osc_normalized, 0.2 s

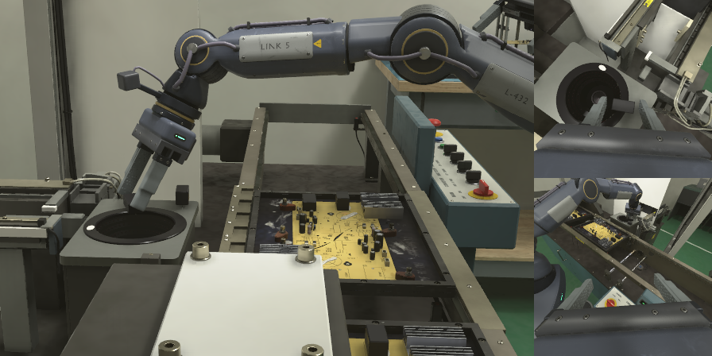R 425 -44 1149, 15 83 -54, 98 -5 19, 110. L 594 674 950, 14 48 -87, 96 -28 0, 58. Camera -246 1207 1278, 69 -66 -29, -69 -73 2

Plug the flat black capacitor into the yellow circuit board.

[0.000, 0.000, 0.000, 0.000, 0.000, 0.000, -1.00, 0.000, 0.000, -0.003, 0.013, 0.000, 0.001, 0.44]
